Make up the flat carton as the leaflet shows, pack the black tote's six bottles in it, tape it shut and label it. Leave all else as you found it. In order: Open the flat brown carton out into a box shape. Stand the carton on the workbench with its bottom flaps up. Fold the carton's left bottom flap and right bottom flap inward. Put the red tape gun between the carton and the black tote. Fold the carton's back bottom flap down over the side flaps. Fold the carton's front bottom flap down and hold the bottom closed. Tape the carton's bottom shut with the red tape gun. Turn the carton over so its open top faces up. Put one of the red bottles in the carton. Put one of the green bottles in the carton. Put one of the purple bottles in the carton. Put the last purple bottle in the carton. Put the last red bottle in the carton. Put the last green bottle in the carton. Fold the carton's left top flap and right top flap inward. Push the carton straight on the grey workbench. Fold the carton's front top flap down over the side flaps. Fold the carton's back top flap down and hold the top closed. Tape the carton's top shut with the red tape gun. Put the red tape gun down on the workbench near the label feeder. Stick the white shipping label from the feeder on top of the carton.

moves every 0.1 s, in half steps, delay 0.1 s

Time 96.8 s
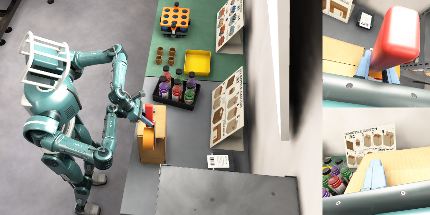C554 R483886527598515515515500401000e427865445 L482857488569569479496474403022e438831573

R501530496
hold
L506492520510496502500
L506474526504496501500
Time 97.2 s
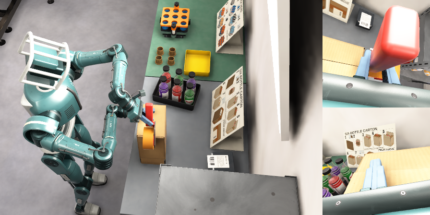C554 R483886527598515515515500401000e427865445 L482857488569570479496474403022e438831574

L507456532500496500500
L507448532498496500500
L506454536496498499500
L506470546490498500500
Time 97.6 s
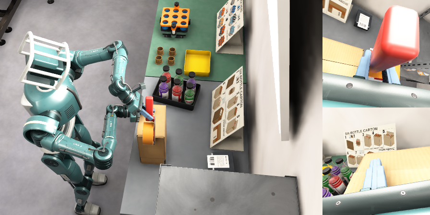C554 R483886527598515515515500401000e427865445 L482847493568568472497464407022e438829581

L507488559484498500500e505510571
L508500563482498500500e503516579
L507510559481498502500e499524576
L506518557481498502500
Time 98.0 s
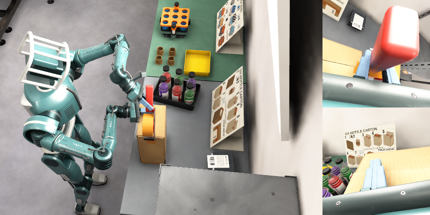C554 R483886527598515515515500401000e427865445 L483845502568561460497448415022e439834598

L505522559481498502500
L505524559483498502500
L505528559485498503500
L505532559485500503500
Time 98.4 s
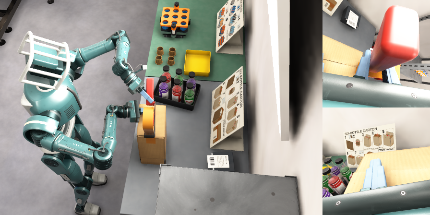C554 R483886526598515515515500401000e427865445 L483848514568552449498432427022e437844615

L507530561487500503500e473534566
L507528561491500502500e467524564
L507524561495500503500
L508520565500500502500
